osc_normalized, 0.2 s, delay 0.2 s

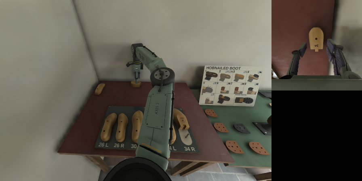R 903 19 908, 0 0 -100, 100 -5 0, 63. Base. Camera 240 3 1351, 76 3 -65, 4 -100 0

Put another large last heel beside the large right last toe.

[-0.003, -0.002, -0.095, 0.000, 0.000, 0.000, -0.05, 0.000, 0.000, 0.000]
